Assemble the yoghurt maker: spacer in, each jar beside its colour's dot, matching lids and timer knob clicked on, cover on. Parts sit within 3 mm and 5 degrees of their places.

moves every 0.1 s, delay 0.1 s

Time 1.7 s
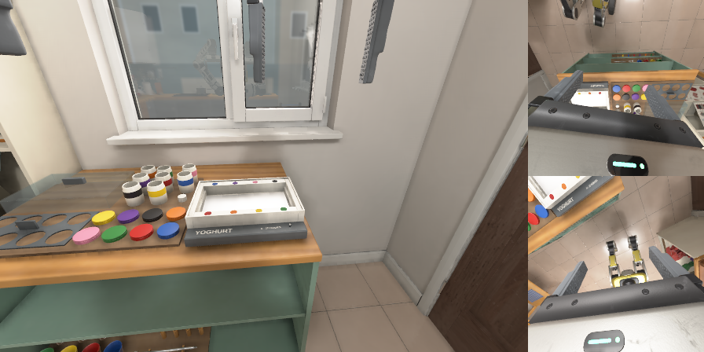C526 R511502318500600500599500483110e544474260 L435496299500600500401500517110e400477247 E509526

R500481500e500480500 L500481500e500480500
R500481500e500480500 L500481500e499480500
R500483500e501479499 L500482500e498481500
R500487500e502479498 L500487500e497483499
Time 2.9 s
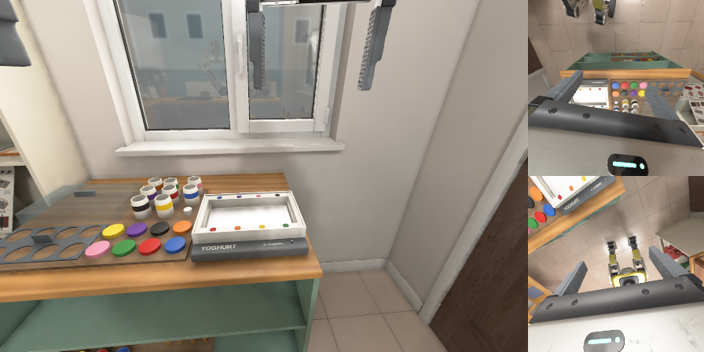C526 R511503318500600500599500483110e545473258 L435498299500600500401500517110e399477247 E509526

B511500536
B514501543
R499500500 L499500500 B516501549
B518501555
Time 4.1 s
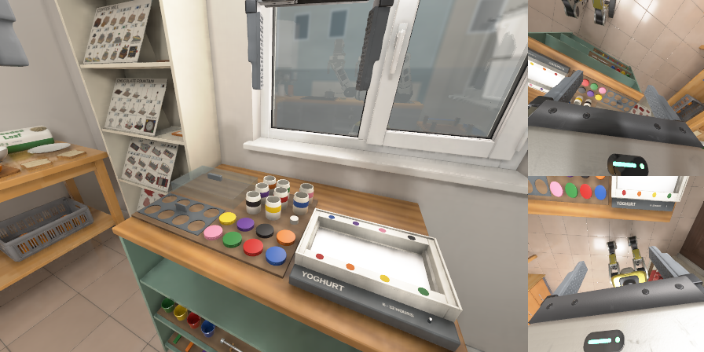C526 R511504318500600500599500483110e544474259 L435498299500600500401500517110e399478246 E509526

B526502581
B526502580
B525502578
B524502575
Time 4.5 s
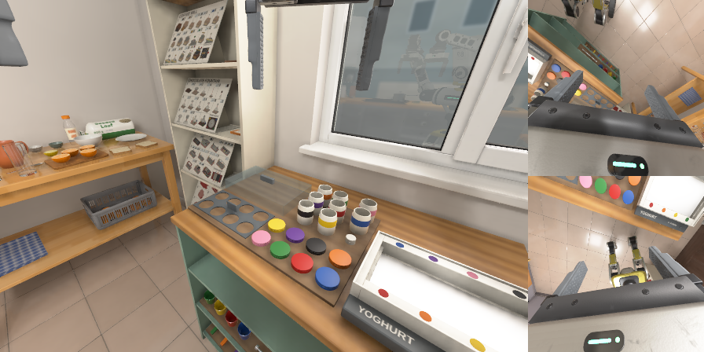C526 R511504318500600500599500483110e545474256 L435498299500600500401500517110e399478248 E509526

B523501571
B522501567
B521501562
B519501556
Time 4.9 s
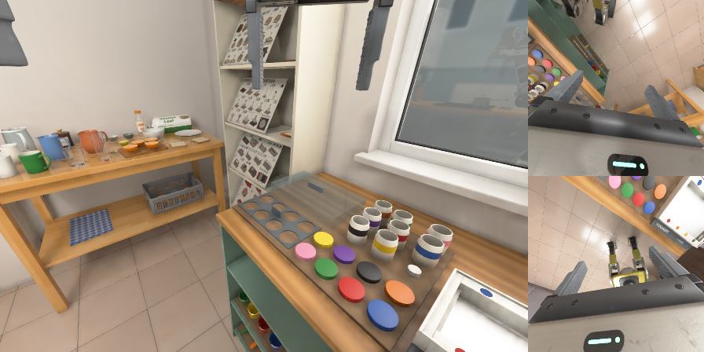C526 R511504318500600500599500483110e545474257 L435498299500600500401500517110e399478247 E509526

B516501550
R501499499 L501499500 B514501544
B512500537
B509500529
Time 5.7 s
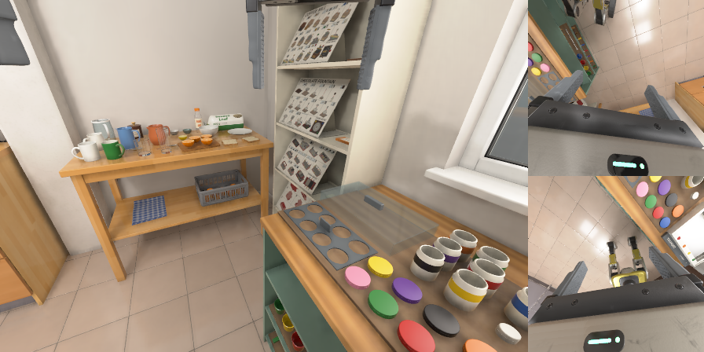C526 R511503318500600500599500483110e545473259 L435498299500600500401500517110e399477246 E509526

R501500500 L501500500 B500500490
B500500483
B500500477
B500500470
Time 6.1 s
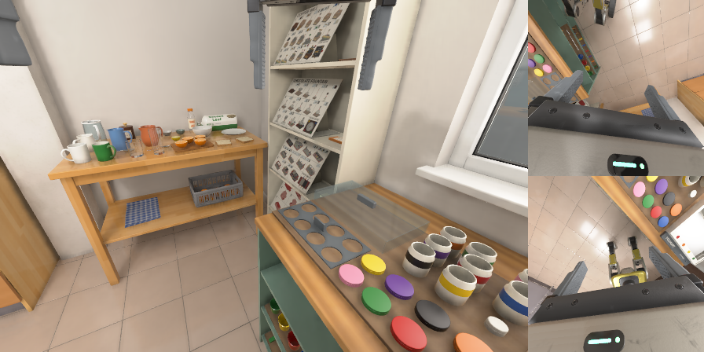C526 R512503318500600500599500483110e545473259 L435498299500600500401500517110e399477247 E509526

B500500464
L501500500 B500500458
R501500500 B500500452
B500500446
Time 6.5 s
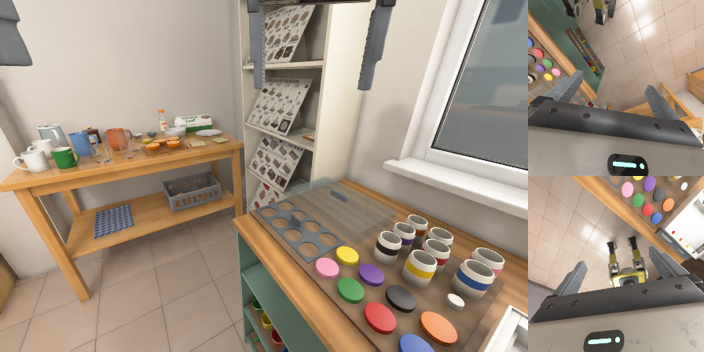C526 R512503318500600500599500483110e545473259 L435498299500600500401500517110e399477247 E509526

B500500441
B500500437
B500500433
B500500429
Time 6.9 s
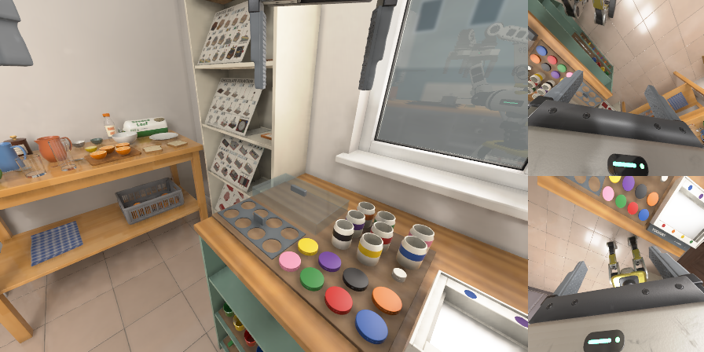C526 R512503318500600500599500483110e544473260 L435498299500600500401500517110e399477244 E509526

B500500426
B500500423
B500500420
B500500419
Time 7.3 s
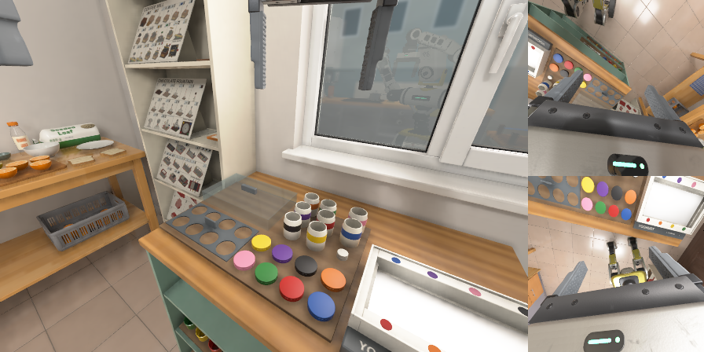C526 R512503318500600500599500483110e545473259 L435498299500600500401500517110e399477247 E509526

L501500500 B500500418
B500500417
B500500417
B500500418
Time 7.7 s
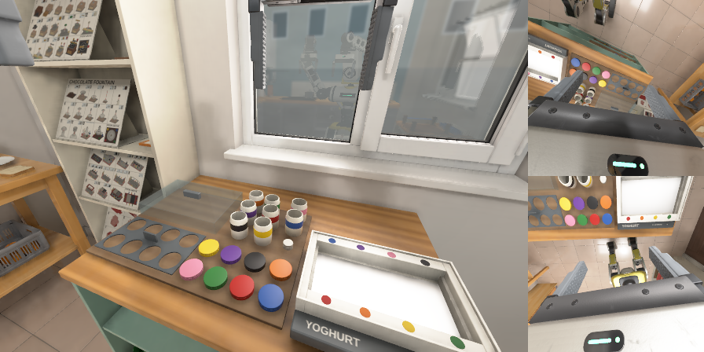C526 R512503318500600500599500483110e545473259 L436498299500600500401500517110e400477247 E509526

B500500419
B500500421
B500500423
B500500426
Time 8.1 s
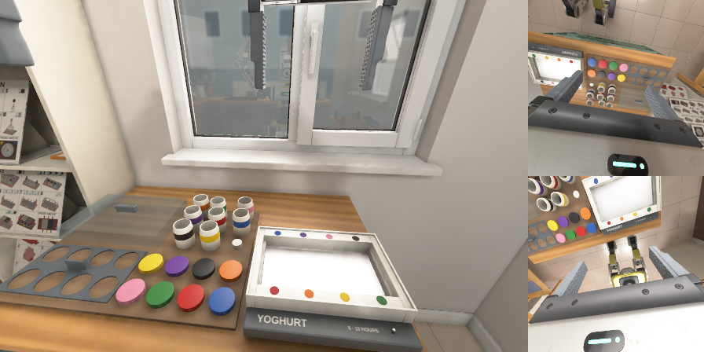C526 R512503318500600500599500483110e545473259 L436498299500600500401500517110e400477247 E509526

B500500429
B500500433
L499500500 B500500438
B500500442
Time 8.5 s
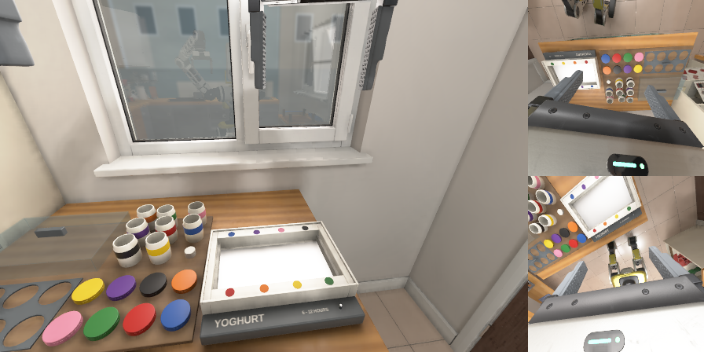C526 R512503318500600500599500483110e544473260 L436498299500600500401500517110e399477244 E509526

B500500447
B500500453
B500500459
B500500465
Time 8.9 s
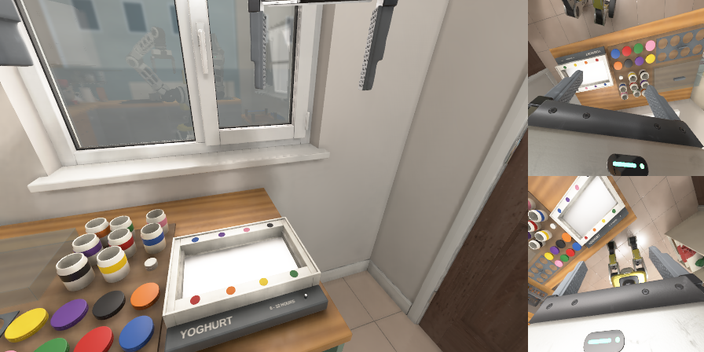C526 R512503318500600500599500483110e545473260 L435498299500600500401500517110e399477245 E509526

B500500471
R499500500 B500500477
B500500484
L499500499 B500500491
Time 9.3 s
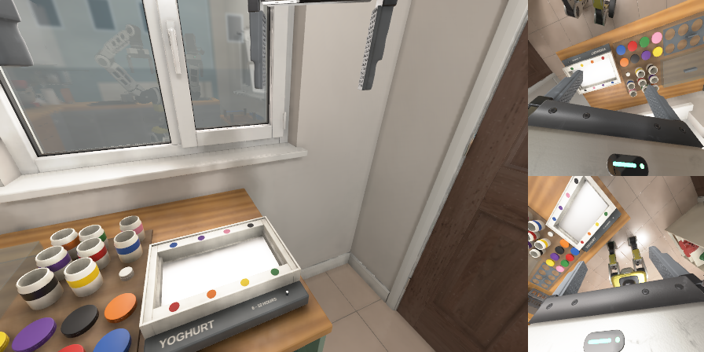C526 R511503318500600500599500483110e545473259 L435498299500600500401500517110e399477247 E509526

hold
hold
hold
hold
E501500
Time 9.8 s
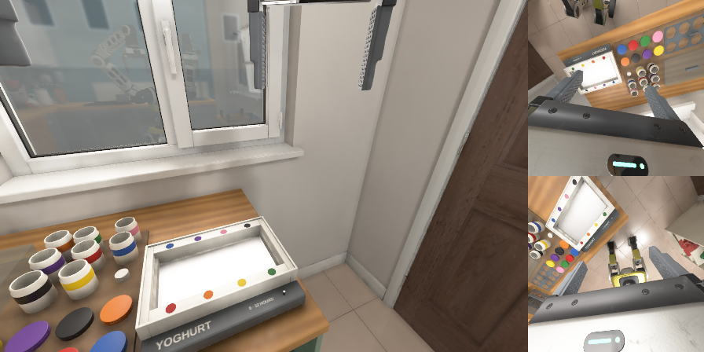C526 R511503318500600500599500483110e545473259 L435498299500600500401500517110e399477247 E509526

E514508
E542522
E575540
E601554
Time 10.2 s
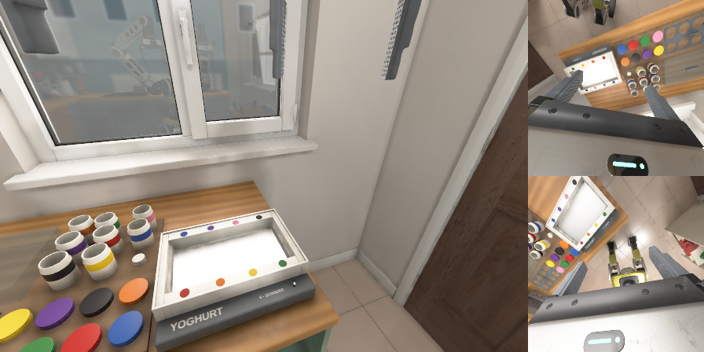C531 R524502315500600500595500469110e549472252 L446496308500600500405500531110e403476261 E518530

E610559
E599553
E570537
hold
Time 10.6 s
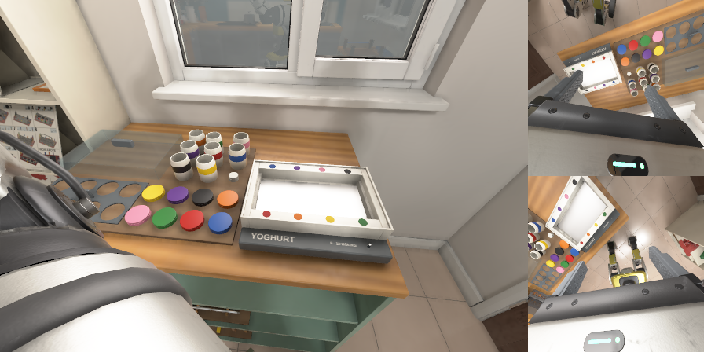C543 R556497300500600500576500435110e554467232 L481492323500600500424500565110e423471297 E541543

hold
hold
hold
hold
hold
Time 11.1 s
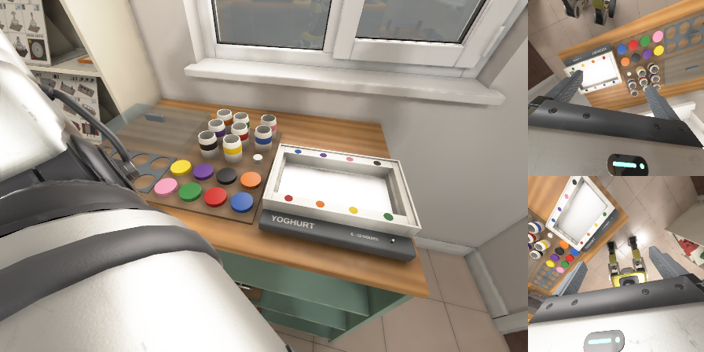C545 R562496295500600500570500428110e554466228 L489491325500600500430500572110e429470304 E546545

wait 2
L498500503500498500500
L494499506501495499500
L490498510502492498500e492502496
L487498514503489497500e490503494
L483499518503487496500e487505494
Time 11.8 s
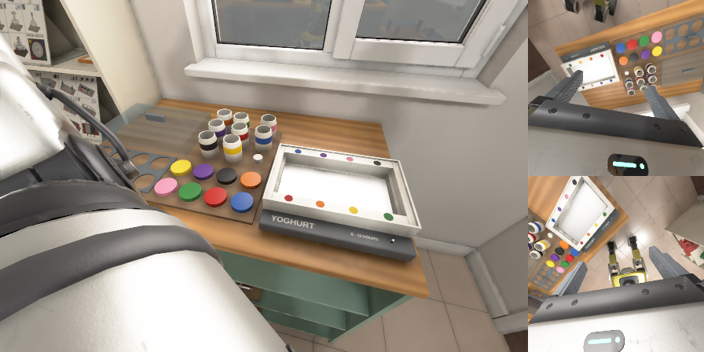C545 R562497295500600500570500428110e554466228 L487491327501600502425500567110e427471303 E546545

L478499522504484496500e485506494
L472499525504481495500e483507492
L467500526504479494500e481510491
L462502527504477494500e480512492
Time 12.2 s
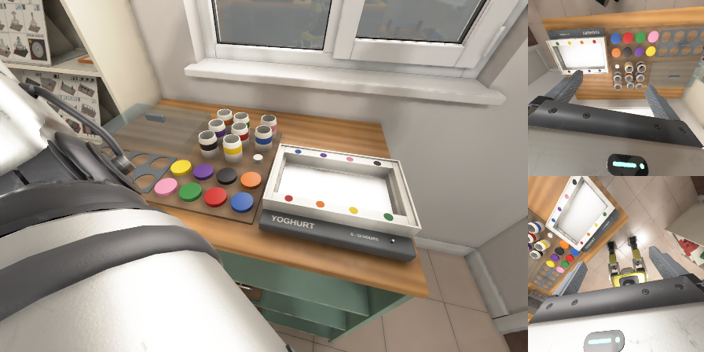C545 R562497295500600500570500428110e554466228 L477490337507599508412502547110e421474300 E546545

L457505528503475494500e479513492
L452508529502474494500e478515491
L448513528502473494500e478518491
L445518527501472494500e478521492
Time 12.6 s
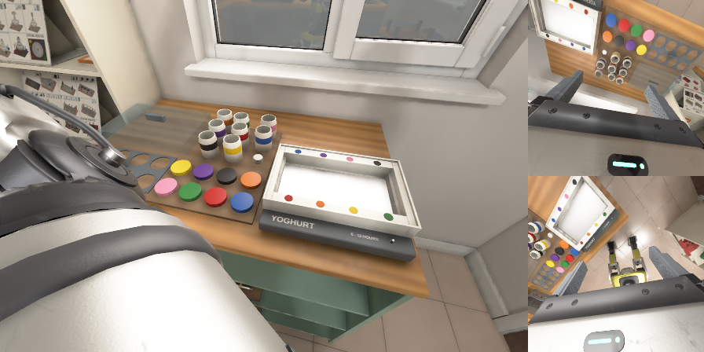C545 R562497295500600500570500428110e554466228 L455493351513598517401512506110e409482296 E546545

L443523525500472494500e478522493
L442528523499472494500e479524493
L442534520498472495500e481526495
L444540517496473495500e483527496
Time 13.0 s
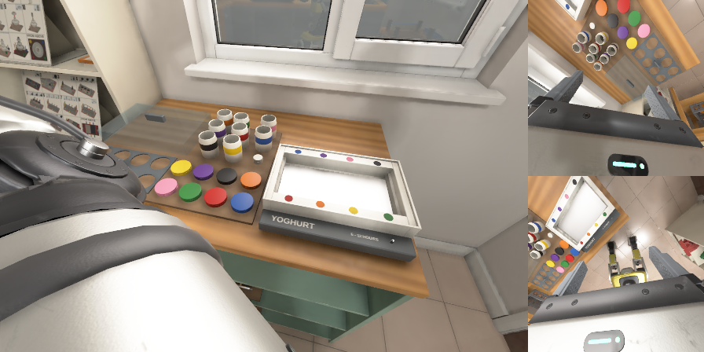C545 R562497295500600500570500428110e554466228 L433502360514597522407521469110e402490294 E546545

L448545515495475496500e484528497
L452548512495476497500e486528499
L457550509494477498500e488529500
L463552507493479499500e491528502
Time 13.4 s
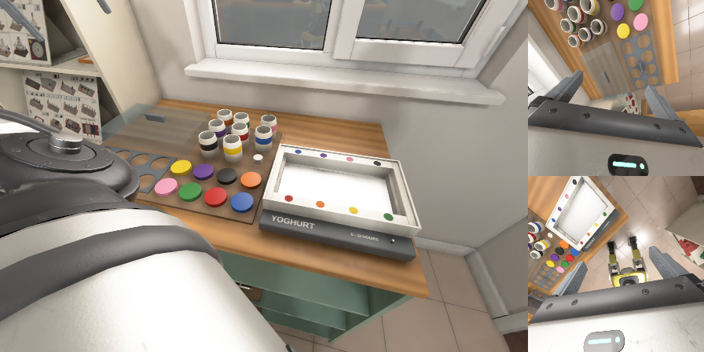C545 R562497295500600500570500428110e554466228 L408524368513597520431523432110e393506293 E546545

L468552506493482500500e493526503
L473551504493484501500e495524504
L478548503494485502500e496523504
L483545502494487502500e497524504
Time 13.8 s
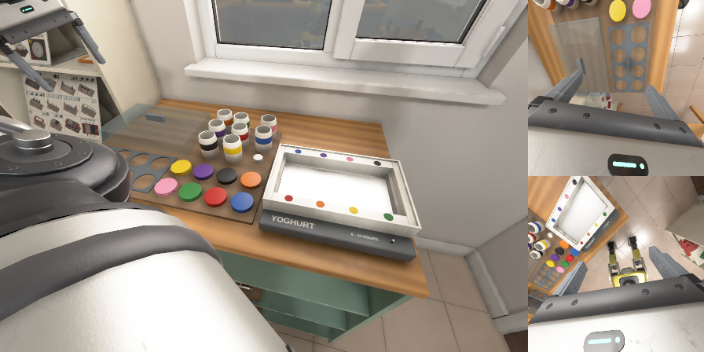C545 R562496295500600500570500428110e554466228 L396544370510599513450516415110e391514294 E546545

L487542501494489502500e499519505
L490538501495491503500e500516506
L492532501496492503500e500515506
L494527501496494502500e501514506
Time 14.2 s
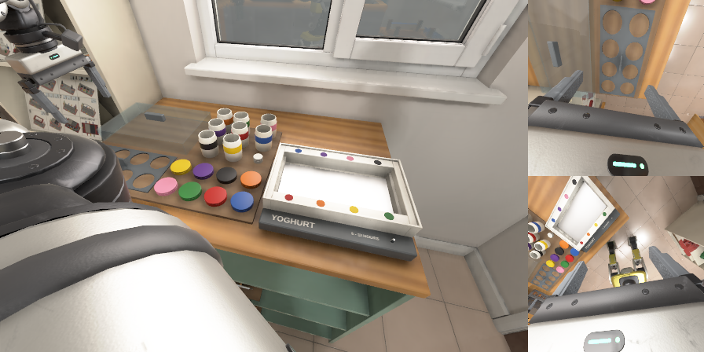C545 R562496295500600500570500428110e554466228 L389565370504600505467506406110e391524297 E546545

Re500498499 L496524500497495502500e501511505
L497519500498496503500e500510503
L498513500498497502500e501506503
L499509500e500505502
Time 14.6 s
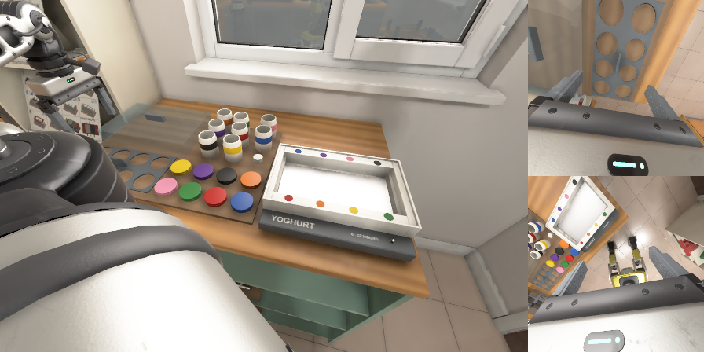C545 R562497295500600500570500428110e554466228 L387575371501600501474501404110e391529299 E546545

Le500503501
L500501500
L500500500500500501500
hold
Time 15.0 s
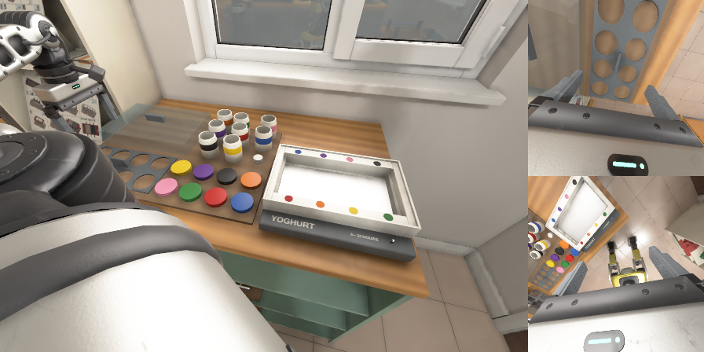C545 R562497295500600500570500428110e554466228 L387577371500600500474500403110e391530299 E546545

hold
L500506500500500500460
L501513499500500500460
L502523498500499500460
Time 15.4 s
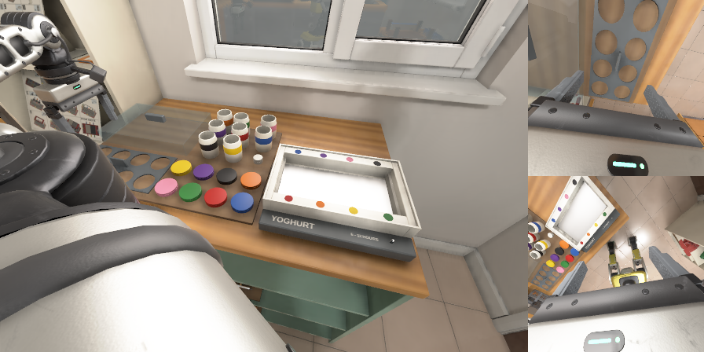C545 R562497295500600500570500428110e554466228 L387578371500600500475500403092e391530299 E546545

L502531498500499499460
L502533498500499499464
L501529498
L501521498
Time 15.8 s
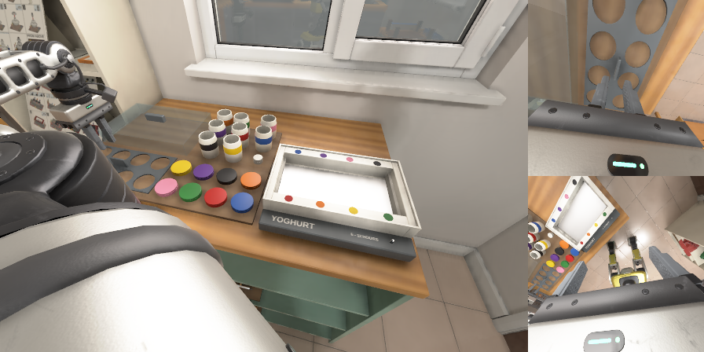C545 R562497295500600500570500428110e554466228 L388592370500600500476500403026e391532298 E546545

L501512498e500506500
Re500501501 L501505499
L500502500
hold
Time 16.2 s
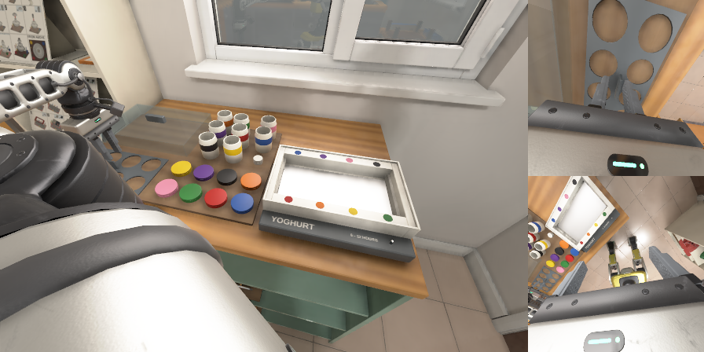C545 R562497295500600500570500428110e554467228 L388597369500600500476500403026e391534298 E546545

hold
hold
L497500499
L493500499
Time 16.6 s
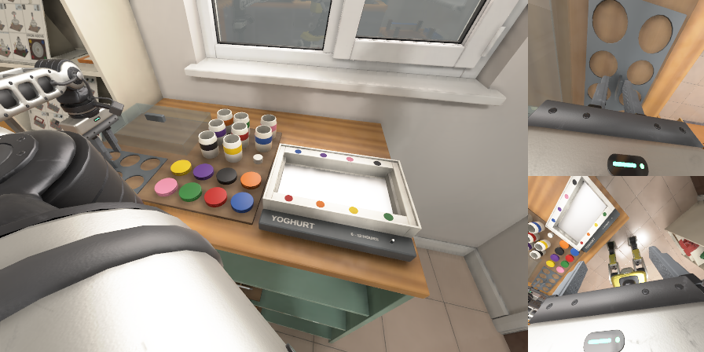C545 R562497295500600500570500428110e554466228 L388597369500600500476500403026e391534298 E546545

L487500498
L485499498
L487499498
L492500498
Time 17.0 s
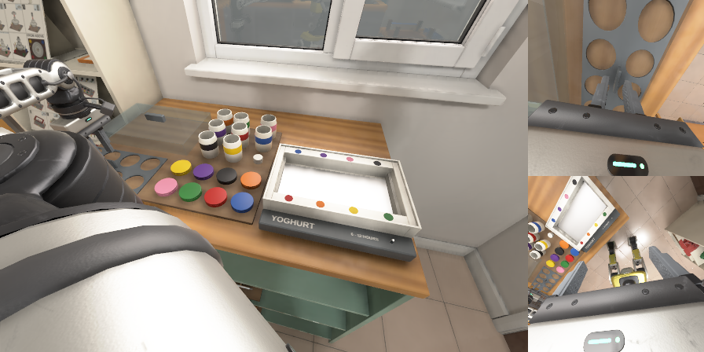C545 R562497295500600500570500428110e554466228 L382596368500600500476500403026e390534297 E546545

L496500499
hold
hold
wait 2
L501506500500499501500
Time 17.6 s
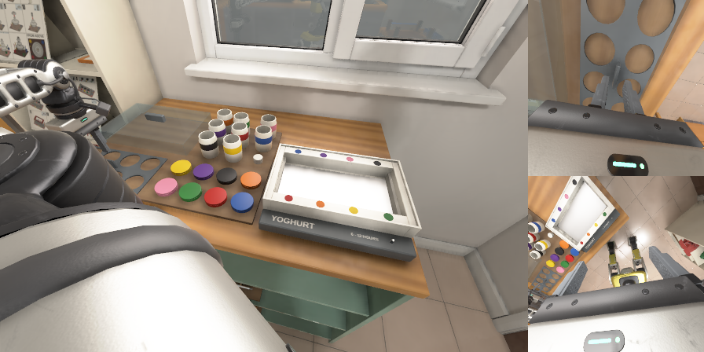C545 R562497295500600500570500428110e554466228 L381596368500600500476500403026e390534297 E546545

L501513500
L500518501
L500521500
L500517500
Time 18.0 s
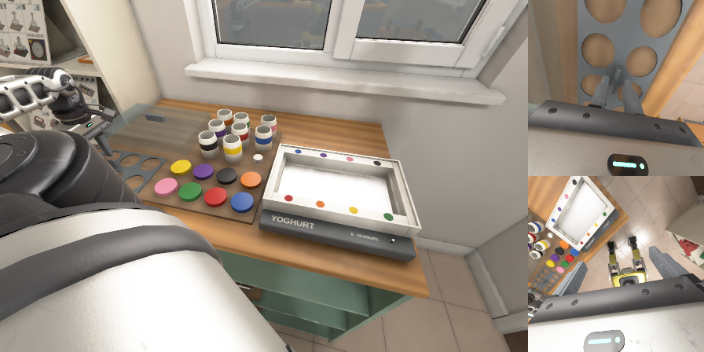C545 R562497295500600500570500428110e554466228 L381603368499600500477500403026e391535298 E546545

L500510500
L500504500
hold
hold
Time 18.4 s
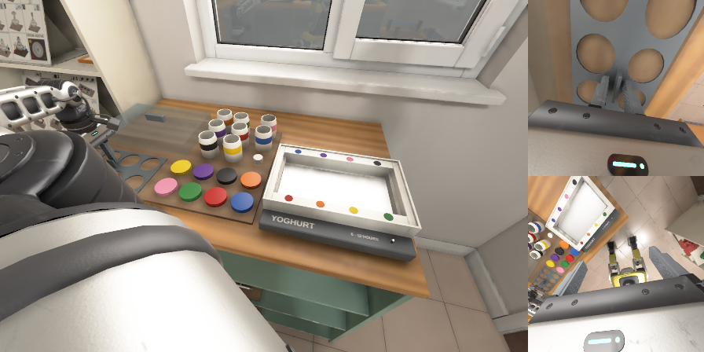C545 R562497295500600500570500428110e554466228 L381607368500600500477500403026e391536299 E546545

L500500500500500500474
hold
hold
hold
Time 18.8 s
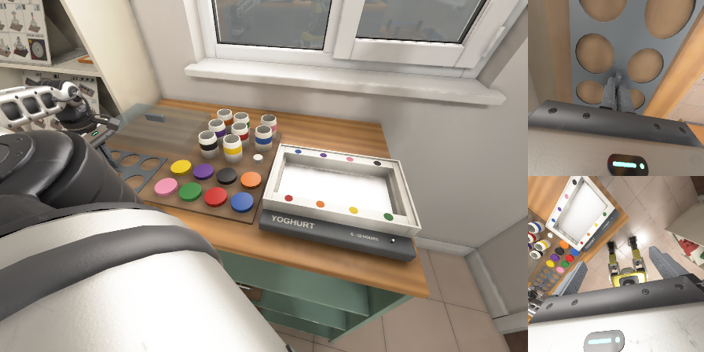C545 R562497295500600500570500428110e554466228 L381607368500600500477500403005e391536299 E546545

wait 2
R503504494 L500493500
R506508488e515495483 L500484500
R511513479e525495472 L500469499
R515519471e531497465 L502459499
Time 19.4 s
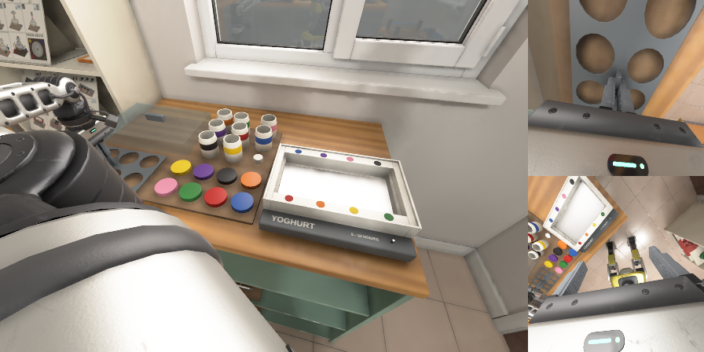C545 R564499292500600500570500428110e560465221 L381602368500600500477500403006e391534297 E546545

R516521467e536502463 L509460498
R516521467e539508465 L518468497
R517522468e535510467 L532481495
R517522468e531513468 L545493493
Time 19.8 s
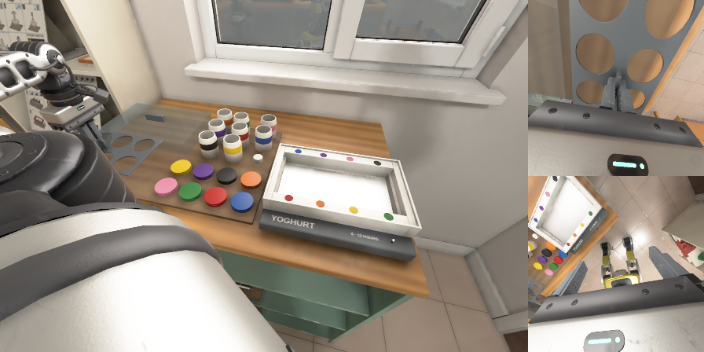C545 R570507279500600500570500428110e572466208 L385587368499600500477500403006e390531295 E546545

R516521468e528515468 L552498492
R516521468 L554499491
R516522467 L554499491e501501506
R516522467e521521468 L554499492e503503510
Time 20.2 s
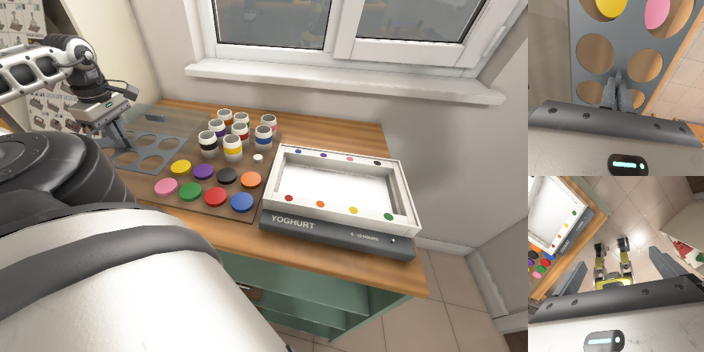C545 R578518263500600500570500428110e586474190 L410585363499600500477500403006e389530295 E546545

R516521467e521523469 L554498492e505502514
R517521468e516521468 L554499492e506500518
R516522468 L553499491e509500521
R516522468e514530470 L553499491e511500525
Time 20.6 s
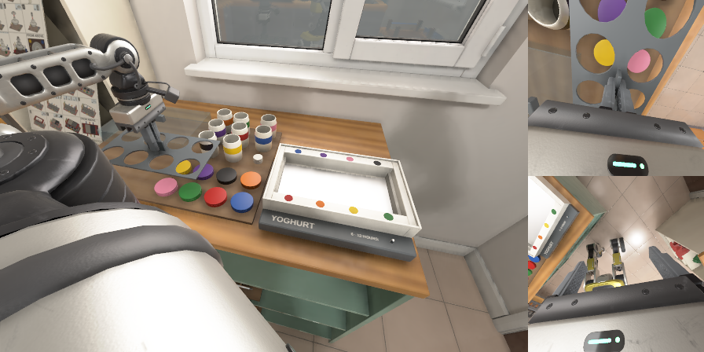C545 R585528249500600501570500428110e594484175 L434584360499600500477500403006e392531303 E546545

R517522467 L554499491
R517521467 L554499492
R515520469 L553498492
R514519472 L553498491
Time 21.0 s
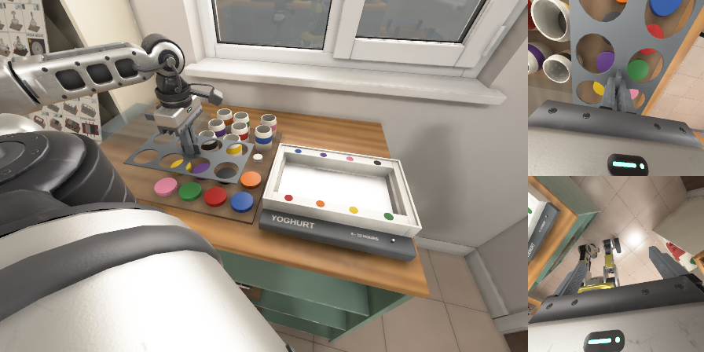C545 R592537234500600501570500428110e598498162 L457584356499600500477500403006e400530316 E546545

R510514479 L554499491
R506508487 L554499491
R503504495 L553499492
L553499492
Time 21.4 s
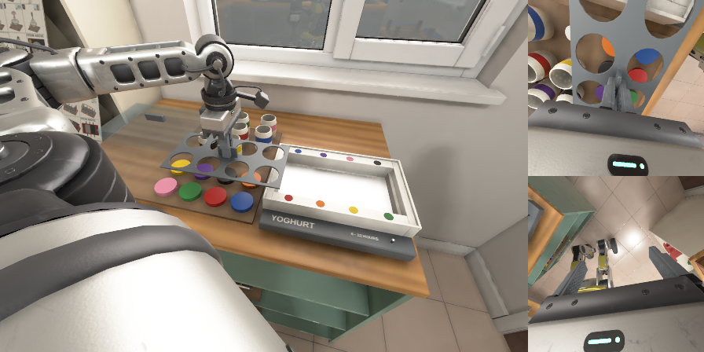C545 R596543226500600500570500428110e598505156 L481583352499600500477500403006e415530332 E546545

R500500500e500499500 L554499492e545497528
Re501501500 L554498492
L553498492
L553499491
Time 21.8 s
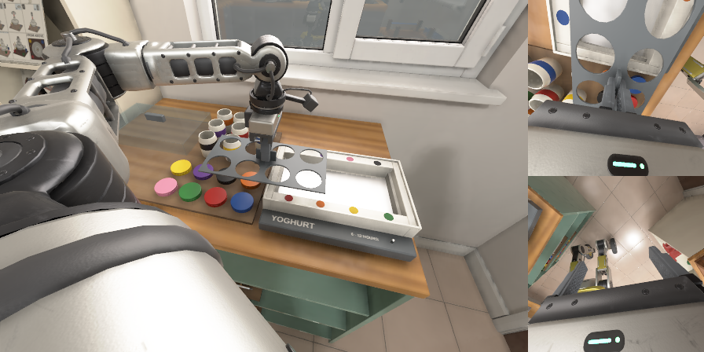C545 R596543226500600500570500428110e598506156 L505583348499600500477500403006e437529343 E546545

L553499491
L553498492
L552499492
L548501492
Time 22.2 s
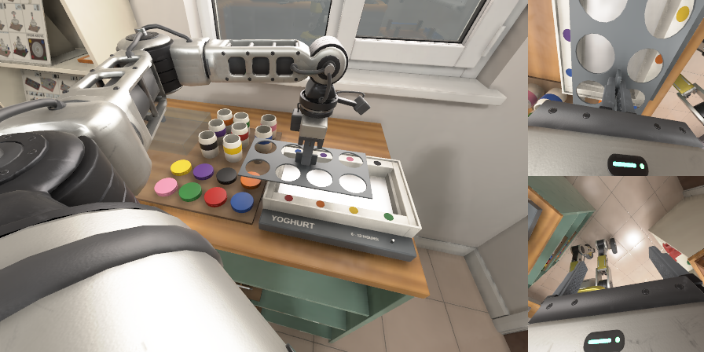C545 R596543226500600500570500428110e598506156 L529582344499600500477499403006e460530347 E546545

L536508494
L524515497
L511517499
L503513500
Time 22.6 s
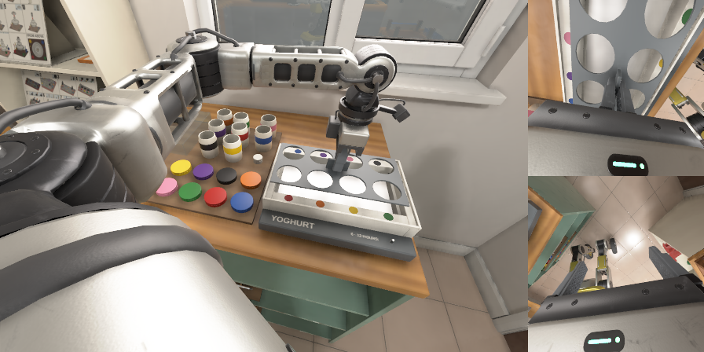C545 R596543226500600500570500428110e598506156 L543587342499600500477500403006e472532346 E546545

L500507500
hold
hold
hold
hold
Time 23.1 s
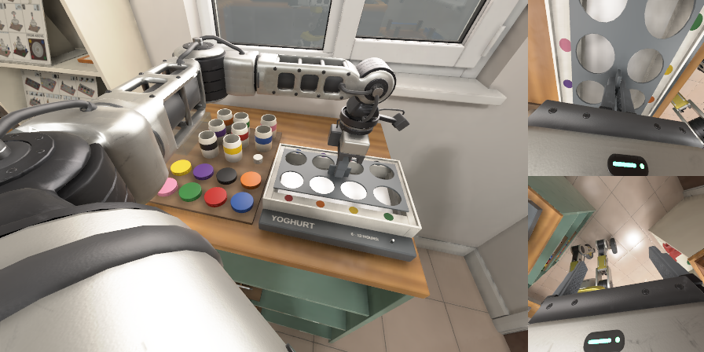C545 R596543226500600500570500428110e598506156 L543590342500600500477500403006e471533346 E546545

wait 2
L501503500
L501506501
L501507500
L500507500
L500506500
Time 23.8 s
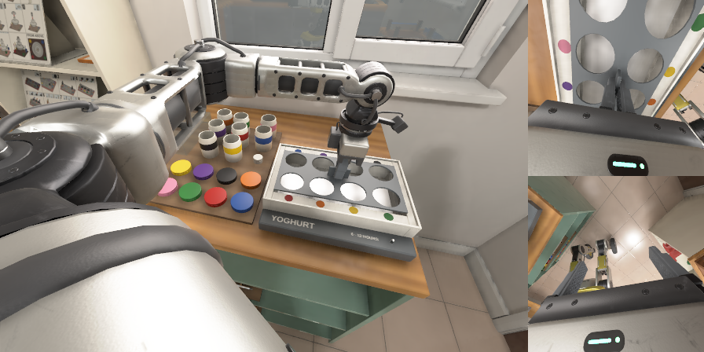C545 R596543226500600500570500428110e598506156 L544592342500600500477500403006e472534346 E546545

L500505500
hold
hold
hold
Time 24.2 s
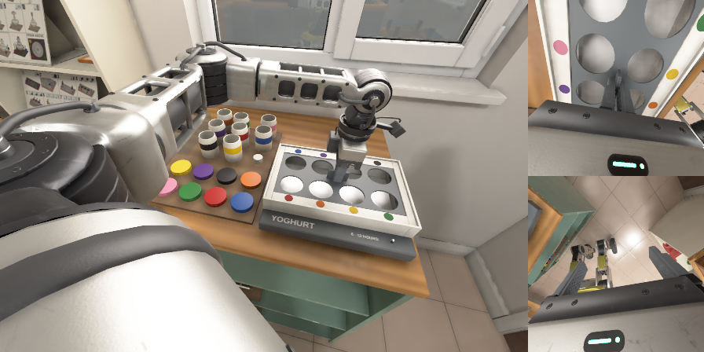C545 R596543226500600500570500428110e598506156 L544594342500600500477500403006e472535346 E546545

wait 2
L500495500
L500491500501500501500
L500490501
L500492500501500501500
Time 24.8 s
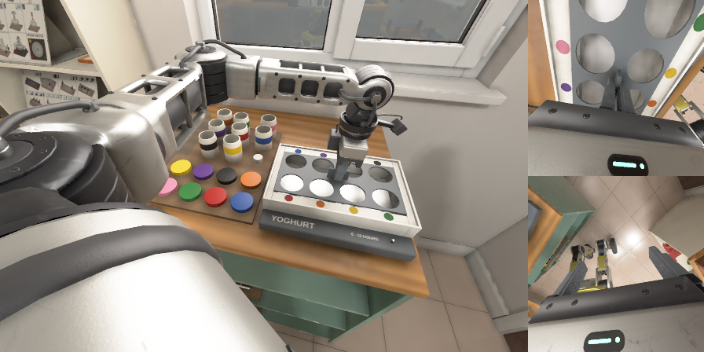C545 R596543226500600500570500428110e598506156 L544592342499600500477500403006e472534346 E546545

L500495500
hold
hold
hold
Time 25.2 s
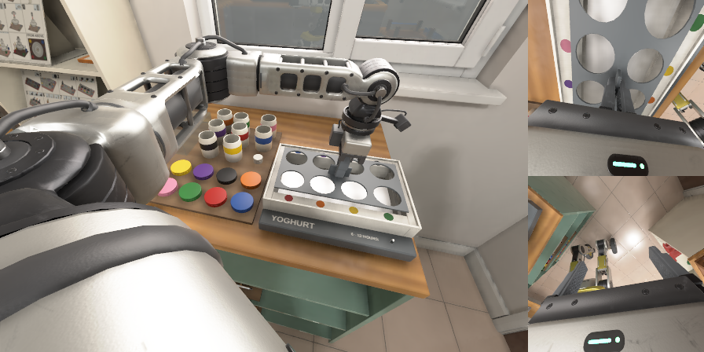C545 R596543226500600500570500428110e598506156 L544590342499600501477501403006e473533346 E546545

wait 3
L500503500500501500500
L500506501
L500507501
L500507500
L500506500
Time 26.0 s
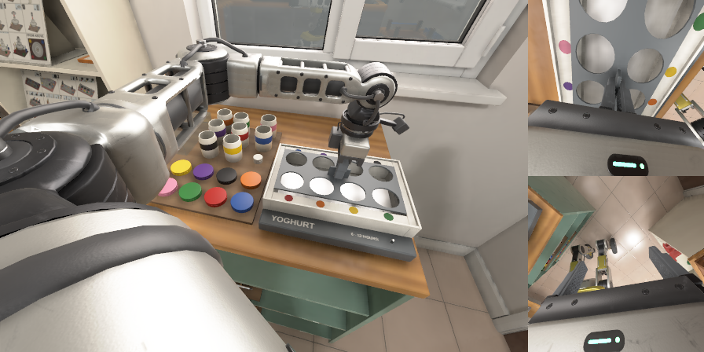C545 R596543226500600500570500428110e598506156 L544592342499600501476501403006e473534346 E546545

L500504500
L500503500
Le501498500
hold
